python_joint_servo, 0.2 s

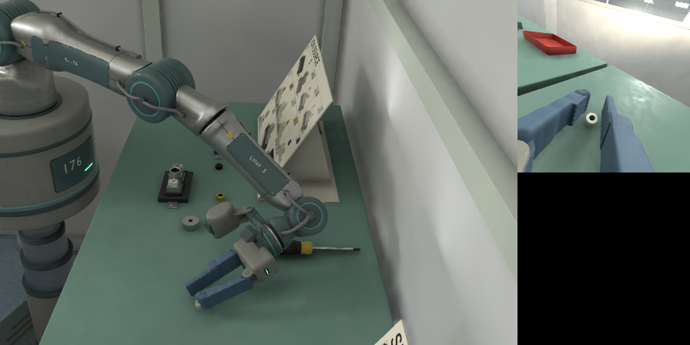R joints 3 90 35 -54 102 -44, 628 -228 854, -55 -76 -35, -81 59 1, 24. Torso joints 246. Camera 1051 -894 1601, -35 77 -53, 90 43 3
arm.servo_j([0.054, 1.577, 0.617, -0.934, 1.783, -0.776])
arm.gripper.move(0.024)
torso.move(0.246)

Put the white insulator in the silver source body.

arm.servo_j([0.053, 1.605, 0.580, -0.936, 1.789, -0.783])
